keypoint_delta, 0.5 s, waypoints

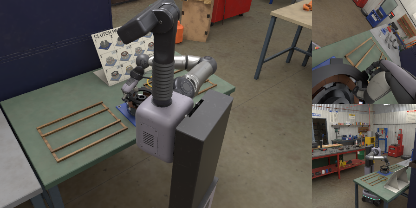R -102 834 1076, 6 100 5, -79 8 -61, 11, tips 18 24 92, 14 58 91, 5 38 53, -8 36 47. Base. Camera 928, 1 62 78, 100 -2 0

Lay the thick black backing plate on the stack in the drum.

R502510500482502497502499507t499525477i505477490m500500500r500499500
